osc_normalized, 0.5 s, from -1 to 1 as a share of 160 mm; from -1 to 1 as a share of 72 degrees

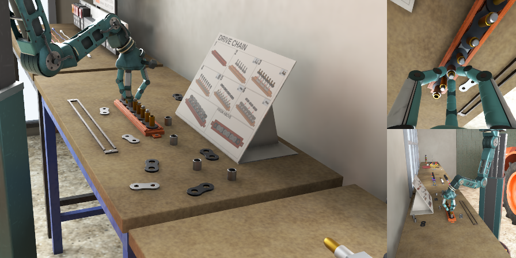R 453 -195 58, 0 -1 -100, -60 80 -1, 23, tips 0 -20 153, 17 10 153, -17 10 152. Base. Camera -1065 -699 551, 92 18 -35, 20 -98 4

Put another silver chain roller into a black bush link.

[-0.301, -0.241, 0.192, -0.001, -0.003, -0.179, 0.51, 0.000, -0.028, 0.000, 0.014, 0.010, 0.000, -0.016, 0.011, 0.000, 0.000, 0.000, 0.000]
